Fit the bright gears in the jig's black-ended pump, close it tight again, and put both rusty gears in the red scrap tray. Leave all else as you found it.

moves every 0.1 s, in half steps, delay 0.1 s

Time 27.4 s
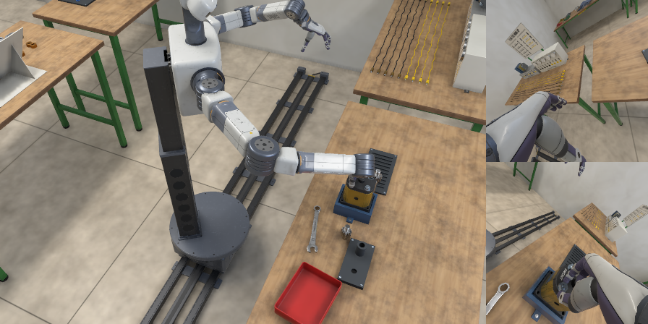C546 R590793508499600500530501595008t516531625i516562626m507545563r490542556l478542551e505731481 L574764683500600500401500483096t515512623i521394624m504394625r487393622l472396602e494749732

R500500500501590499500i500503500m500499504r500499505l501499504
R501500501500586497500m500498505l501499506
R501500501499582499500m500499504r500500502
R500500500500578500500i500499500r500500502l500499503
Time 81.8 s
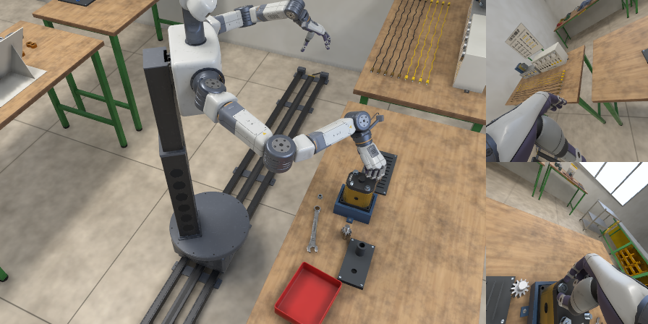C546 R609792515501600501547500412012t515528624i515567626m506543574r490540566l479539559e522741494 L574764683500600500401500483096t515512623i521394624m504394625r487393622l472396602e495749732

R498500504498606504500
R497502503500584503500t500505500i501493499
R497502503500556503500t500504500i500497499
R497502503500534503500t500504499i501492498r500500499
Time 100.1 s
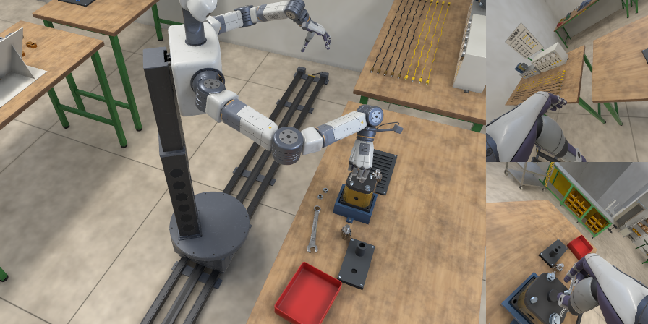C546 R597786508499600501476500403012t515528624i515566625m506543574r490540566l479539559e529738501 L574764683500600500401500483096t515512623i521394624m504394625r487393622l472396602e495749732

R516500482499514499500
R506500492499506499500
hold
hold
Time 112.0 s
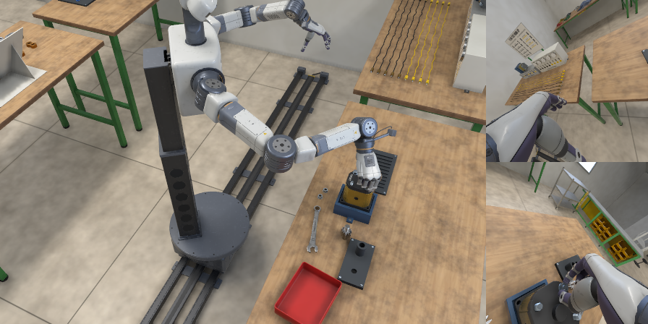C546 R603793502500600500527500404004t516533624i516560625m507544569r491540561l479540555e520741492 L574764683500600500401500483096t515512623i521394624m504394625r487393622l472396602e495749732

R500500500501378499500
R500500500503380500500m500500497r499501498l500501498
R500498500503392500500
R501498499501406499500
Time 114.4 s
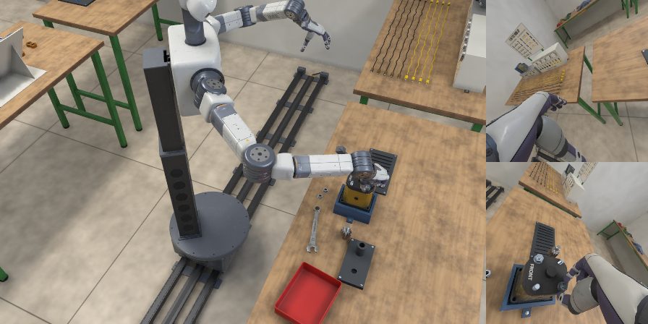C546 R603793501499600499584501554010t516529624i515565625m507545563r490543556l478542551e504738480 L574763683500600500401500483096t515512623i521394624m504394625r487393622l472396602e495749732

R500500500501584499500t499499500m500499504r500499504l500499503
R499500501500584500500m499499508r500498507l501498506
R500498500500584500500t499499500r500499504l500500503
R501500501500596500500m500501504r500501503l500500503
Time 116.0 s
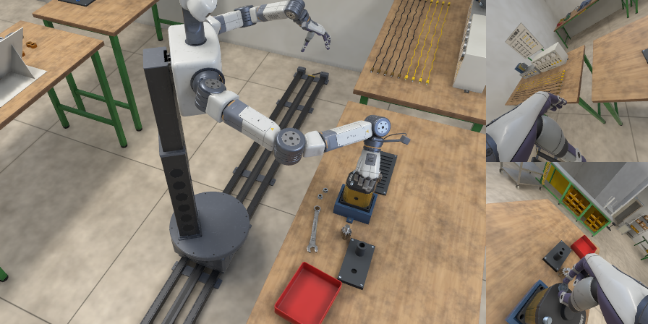C546 R603793502500600500472500404005t515533624i515561625m506544573r490540566l479539559e530743504 L574764683500600500401500483096t515512623i521394624m504394625r487393622l472396602e495749732

R500500500500446500500t502514496i502486496m500500497r500500497
R499500499500414500500m500500497r500500497l501501497
R499500499500390500500i502486495m500500497r500500497
R499500499501376501500m500500497r500500497l500500498e411476418
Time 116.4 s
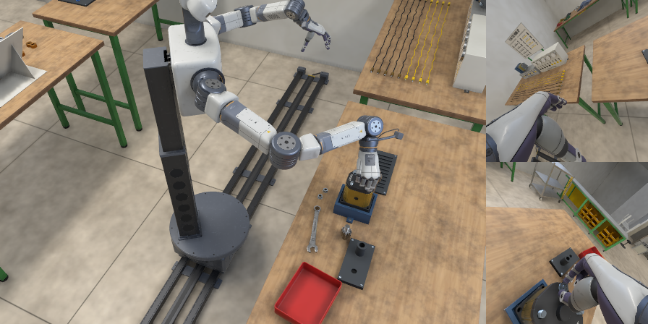C546 R603793502500600500504500400004t515533624i515560626m507544569r491540562l479539555e525742497 L574764683500600500401500483096t515512623i521394624m504394625r487393622l472396602e495749732

R500500500501374501500m500500497r500500497l500500498
R500500500503376500500
R500500500501378499500m500500497r499501498l500501498
R500500500501392499500
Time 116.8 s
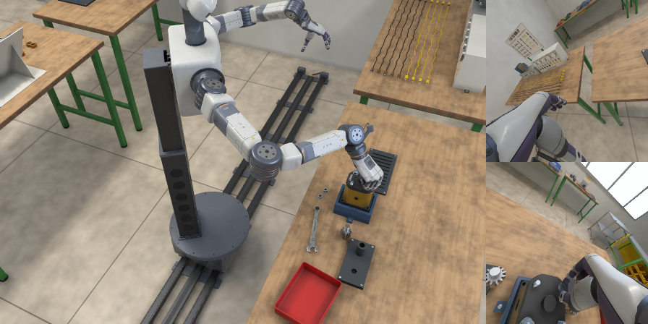C546 R603793502499600500578501437004t516533624i516560625m507544566r491540558l479540553e508738483 L574764683500600500401500483096t515512623i521394624m504394625r487393622l472396602e495749732

R501500499501406499500
R501500499501414499500t500513496m500501499r500502499l500501499
R501500499501416499500
R501500499501418499500
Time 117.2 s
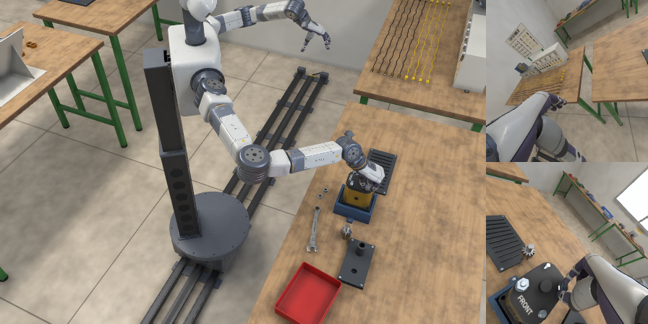C546 R603793502499600499600501500004t516533624i516560625m507544564r490541557l479541551e500736478 L574764683500600500401500483096t515512623i521394624m504394625r487393622l472396602e495749732

R501500499501418499500
R501500499500414500500e537510520
R501500499501406501500
R501500499501402501500
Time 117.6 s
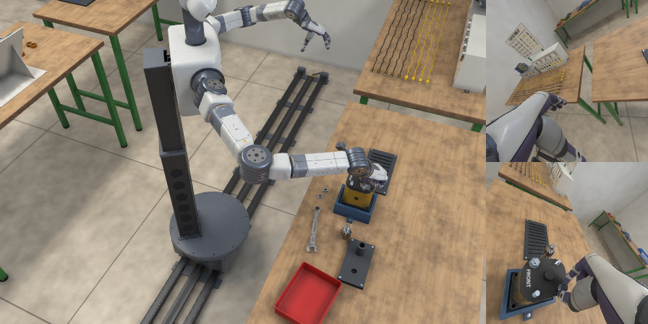C546 R603793502500600499588500547004t516533624i516560625m507545563r490542556l478541551e504738480 L574764683500600500401500483096t515512623i521394624m504394625r487393622l472396602e495749732

R501500499501404501500
R501500499500414500500
R501500499500418500500t498513495r500501499
R500500500500442500500
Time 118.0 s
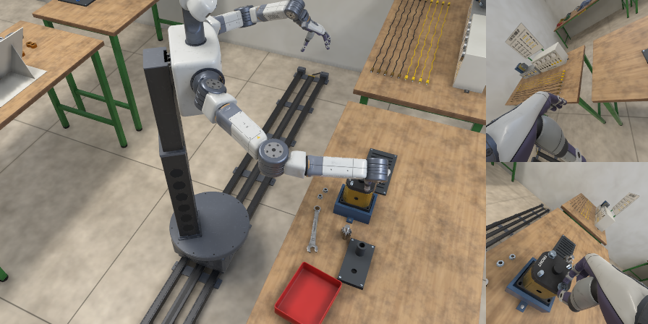C546 R603793502500600500536500593004t517533624i516560625m507545563r490542556l478541551e519741491 L574764683500600500401500483096t515512623i521394624m504394625r487393622l472396602e495749732

R501500501500470503500
R500500500
hold
hold
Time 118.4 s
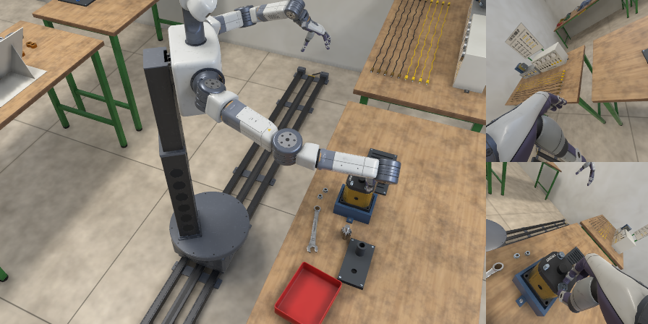C546 R603793502500600501510499599004t517533624i516560625m507545563r490543556l478541551e528741501 L574764683500600500401500483096t515512623i521394624m504394625r487393622l472396602e495749732

R501500499499508501500t499508498i502491497
R501500499499520501500t500502500i500498500
R501500499499548501500t501499500i500502500e439502439
R500500497500576500500t500497500i499504500
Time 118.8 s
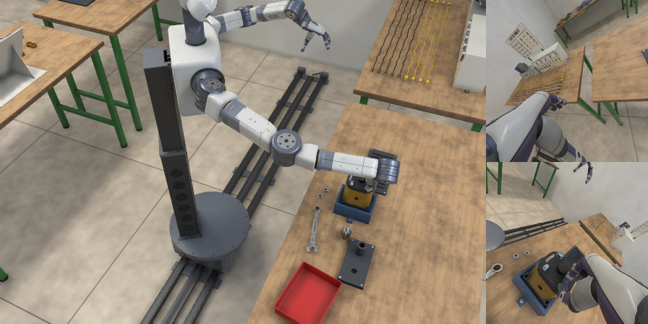C546 R603793502500600500513500599005t517533624i516560625m507545563r490543556l478541551e527741499 L574764683500600500401500483096t515512623i521394624m504394625r487393622l472396602e495749732

R499500499500594500500
R497498500501600499500t500498500
R497498503501598499500
R497500503501592499500t499499500i500501500m500500503r500499502l501498502
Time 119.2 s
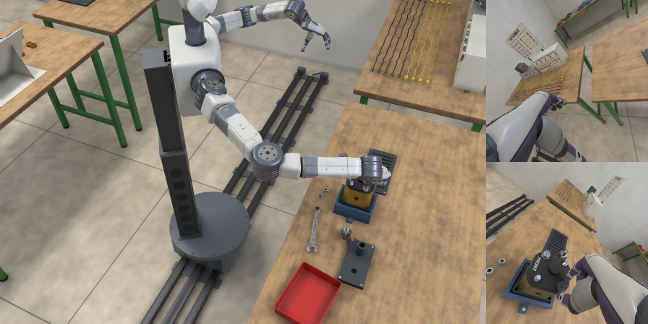C546 R604793501499600499567501575010t517530624i515564625m507545563r490543556l478541551e509740484 L574763683500600500401500483096t515512623i521394624m504394625r487393622l472396602e495749732

R500500503500586497500t499499500m500498507r500498506l500498505
R501500501499582499500t499499500i500501500m500499504r500499505l500499504
R501500501500582500500t499499500m500498505r500499503l500499503
R500500500501582499500t499499500r500498503l500500502e503492500
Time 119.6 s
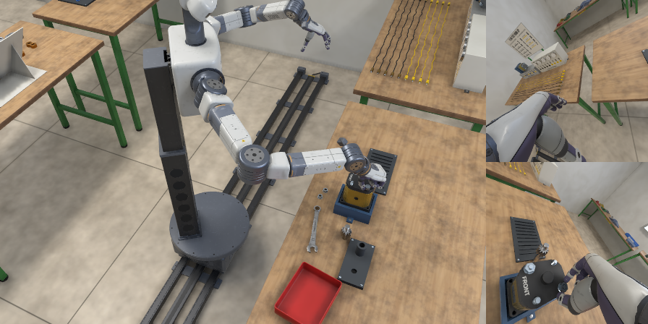C546 R603793502500600499597500523011t516529624i515566625m507543568r490541561l478540555e500737478 L574764683500600500401500483096t515512623i521394624m504394625r487393622l472396602e495749732

R500500500501588499500m499499503r500498503
R500500500500602500500m499500502r500499503l501500502
R501500501499614501500
R503500500499624501500m500501502r500501501l500500502
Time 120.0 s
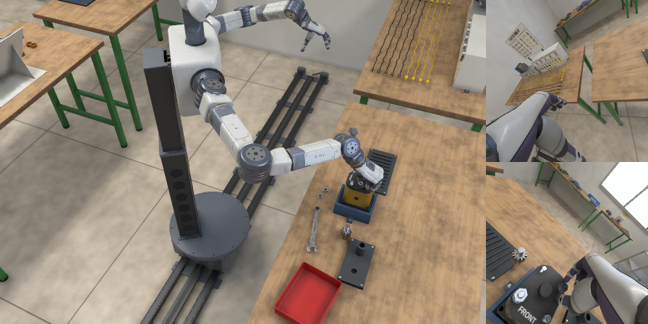C546 R603793502500600501594501465011t515528624i515566626m506542572r490539564l478539557e503736479 L574763683500600500401500483096t515512623i521394624m504394625r487393622l472396602e495749732

R503500500500628500500r500501501l500500502
R500502500499630501500
R499500501499624501500t500504500i501495500m500501501
R498500504500606503500i500495500
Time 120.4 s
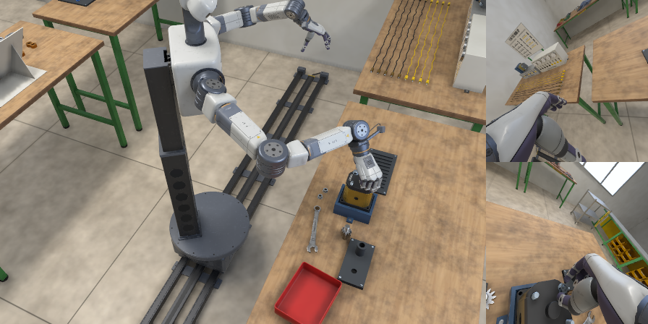C546 R603792501501600501535500406011t515528624i515566626m506543573r490540566l479539559e518741490 L574764683500600500401500483096t515512623i521394624m504394625r487393622l472396602e495749732

R498502504500582503500t500504500i500495500e555506563
R499502501500554503500t500504500i500496500
R497500500500532503500t500504500i500499500
R497502500500512503500t500503499i501494498
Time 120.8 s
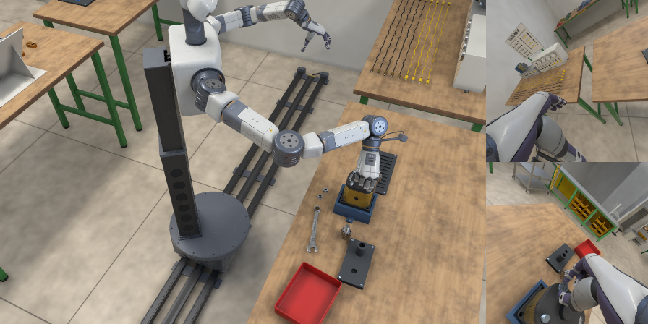C546 R603792502501600500477500403006t515532624i515562626m506543574r490540566l479539560e529743502 L574764683500600500401500483096t515512623i521394624m504394625r487393622l472396602e495749732

R499502501499492501500t501508497i502489496m500500497r500500498l500500498
R500500500500464500500t501513495i502485494r500500497l501500497
R500500500500436500500i502486495m500500497
R500500500500406500500m500500497r500500497l501501497
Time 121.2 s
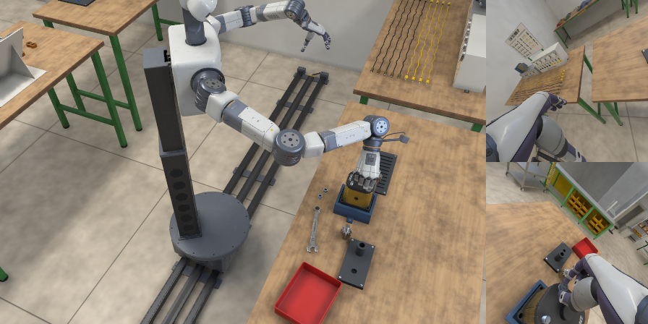C546 R603793502500600500481500402004t516533624i516560625m506544572r490540564l479539558e529743502 L574764683500600500401500483096t515512623i521394624m504394625r487393622l472396602e495749732

R499500499500386500500m500500497r500500497e421480420
R499500499503376500500m500500497l500500498
R500500500503374500500m500500497r500500497l500500498
R500500500501378499500
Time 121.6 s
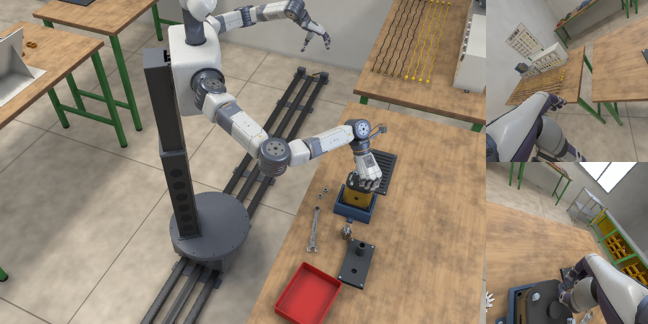C546 R603793502499600500551500414004t516533624i516560625m506544568r491540561l479540555e515740488 L574764683500600500401500483096t515512623i521394624m504394625r487393622l472396602e495749732

R500498500501382499500m500500497r499501497l500501498
R500498500501394499500
R501500499501406499500m500500497l500501498
R501500499501414499500
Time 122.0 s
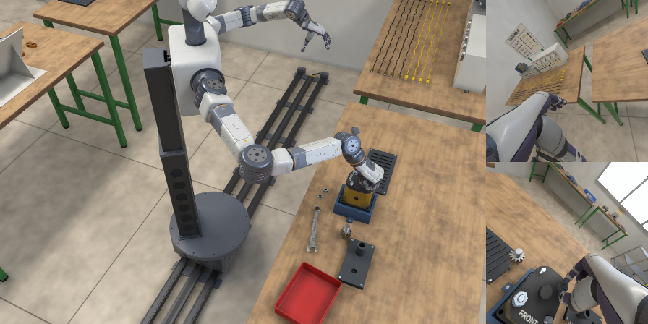C546 R603793502499600499597501476004t516533624i516560625m507544565r490541557l479541552e502737479 L574764683500600500401500483096t515512623i521394624m504394625r487393622l472396602e495749732

R501498499501416499500m500501498r500502499l500501499
R501500499503416500500
R501500499501416501500e528506515
R501500499500412500500
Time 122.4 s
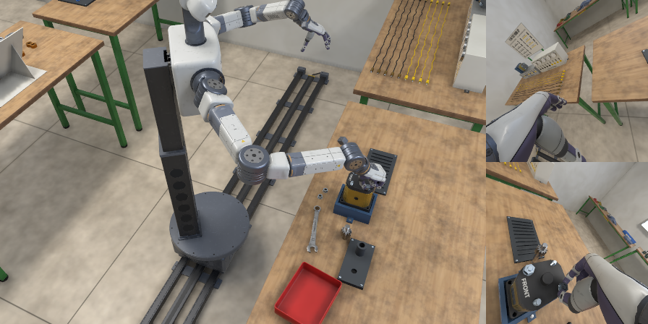C546 R603793502500600499594501534004t516533624i516560625m507545563r490542556l478542551e501738479 L574764683500600500401500483096t515512623i521394624m504394625r487393622l472396602e495749732

R501500499500404500500
R501500499501402499500
R501500499501410501500
R501500499501414501500
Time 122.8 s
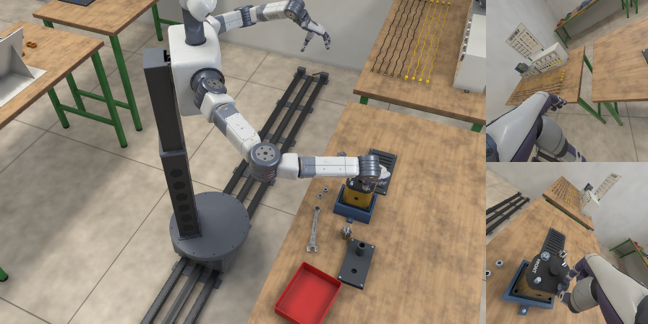C546 R603792502500600500557500582004t517533624i516560625m507545562r490542556l478542551e512741485 L574764683500600500401500483096t515512623i521394624m504394625r487393622l472396602e495749732

R500500500499426501500t498509498i501490497
R500500500499460501500t499502499i500497499
R500500500499502501500t500499500i500501500
R500500497499546501500t500497500i500504500e446502447
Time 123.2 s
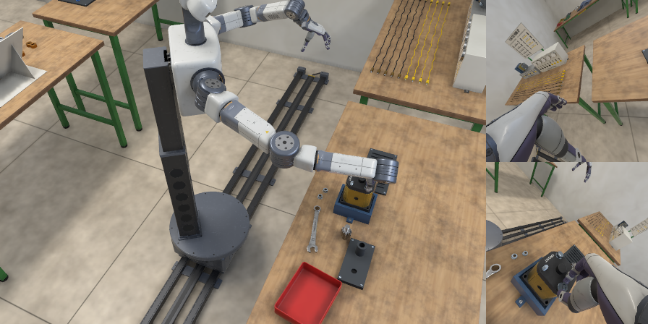C546 R603792502501600500514500599005t518532624i516560625m507545562r490542556l478542551e526741498 L574764683500600500401500483096t515512623i521394624m504394625r487393622l472396602e495749732

R497500497499576501500
R496500498501596501500
R497498500501600499500
R499498501501598499500
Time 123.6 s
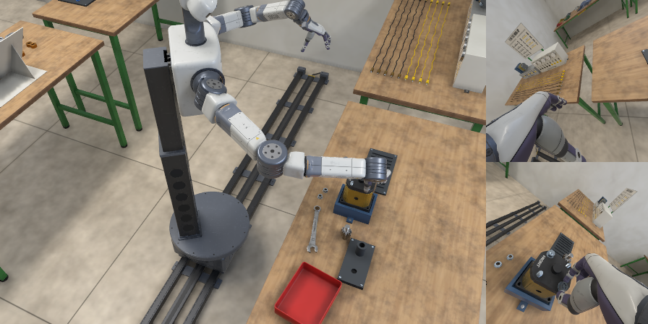C546 R603793501500600499554501584010t518530624i516564625m507545562r490542556l478542551e513741486 L574764683500600500401500483096t515512623i521394624m504394625r487393622l472396602e495749732

R500498503501592499500
R501500501501588499500t499500500i500501500m500499503r500499502l500499502
R500500500501582499500t498499500m500499507r500499504l500499503
R500500500500580500500t498498500m500499505r500497505l501498506e492484494
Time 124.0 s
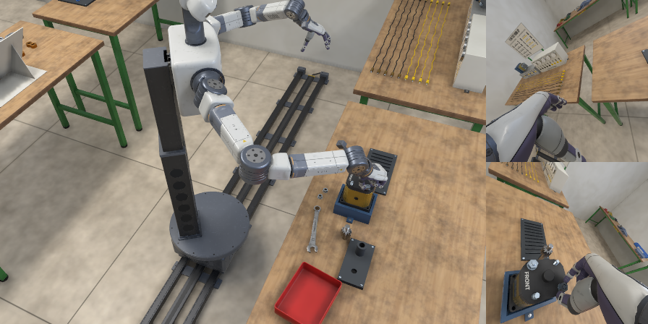C546 R603792502499600500591501542010t518530624i516564625m507545562r490542556l478542551e501737479 L574764683500600500401500483096t515512623i521394624m504394625r487393622l472396602e495749732

R500500500500582500500m500498505r500499506l500499504
R501498501500590500500m500498504l500500503e517508509
R501502501500602500500i499500500r500501503l500500502
R501502501500616500500m500500502r500500502
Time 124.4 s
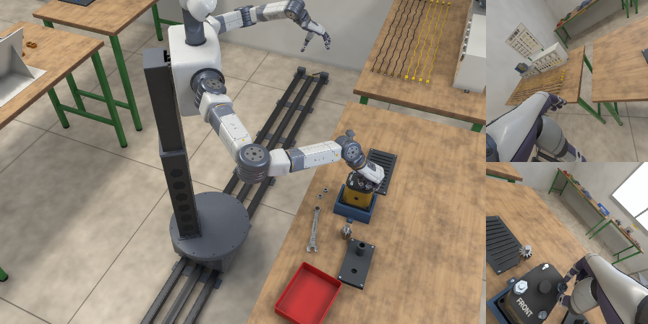C546 R603792502500600500598501480011t516528624i516566625m507542570r490540564l478540557e501736479 L574764683500600500401500483096t515512623i521394624m504394625r487393622l472396602e495749732

R503500500499624499500r500500502
R501500501499628501500m500501501l501500501
R500502500500630503500e594516576
R500500503500624503500t499504500i500495500m499502502l500499501
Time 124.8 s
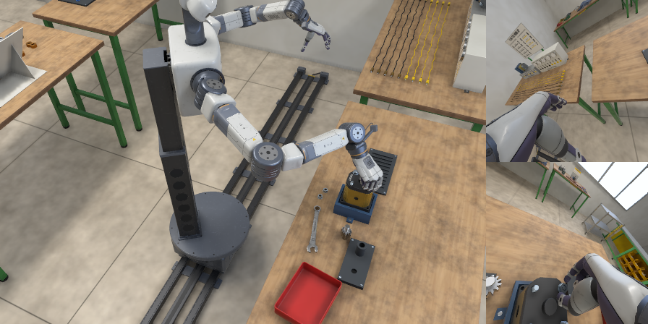C546 R603792501501600501553500415011t516528624i515566625m507542572r490540566l478540558e513741487 L574764683500600500401500483096t515512623i521394624m504394625r487393622l472396602e495749732

R499498501497604503500l500499501
R497502503498580504500i501494500
R496502501500552503500t500503501
R499502501501528501500t501502500i501496499
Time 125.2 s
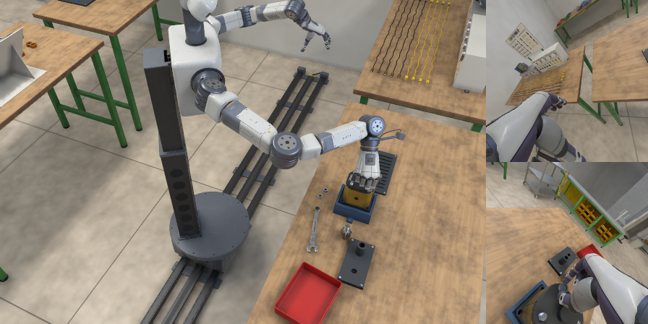C546 R603792502501600500490500401007t515531624i515562626m506544574r490540566l479539560e528744501 L574764683500600500401500483096t515512623i521394624m504394625r487393622l472396602e495749732

Rt501507498i501491497m500500498r500500498l500501498
R499500501500490500500t501512496i502487495m500500497r500500497l501500497
R499500501500462500500t501512496i502487495m500500497r500500497l501501497
R500500500500434500500t501513496i502486495m500500497r500500497l501501497
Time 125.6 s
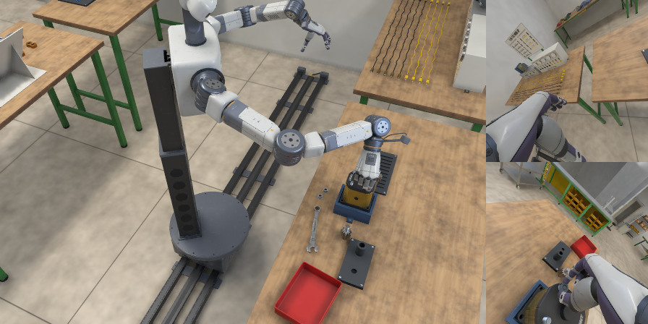C546 R603792502500600500474500403004t515532624i516560625m506544572r490540564l479539558e530744503 L574764683500600500401500483096t515512623i521394624m504394625r487393622l472396602e495749732

R500500500500404500500m500500497r500500497e439482431
R500500500500384500500m500500497r500500497l500500498
R499500499500374500500m500500497r500500497l500500498
R499500499500374500500
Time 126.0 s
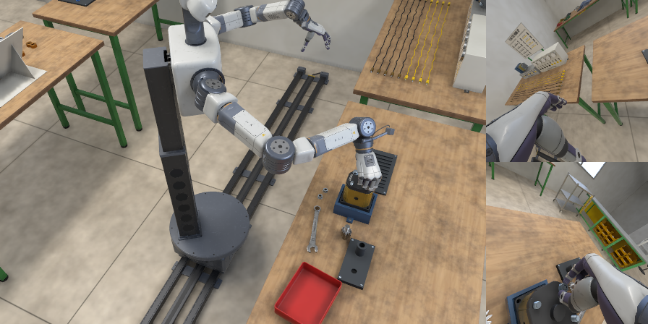C546 R603792502500600500532500405004t515533624i516559625m506544569r490540561l479540555e519742491 L574764683500600500401500483096t515512623i521394624m504394625r487393622l472396602e495749732

R500500500501376501500m500500497r500501497l500501498
R500500500503382500500
R499500499501396499500m500500497l500501498
R499498499501408499500m500500497r499501499
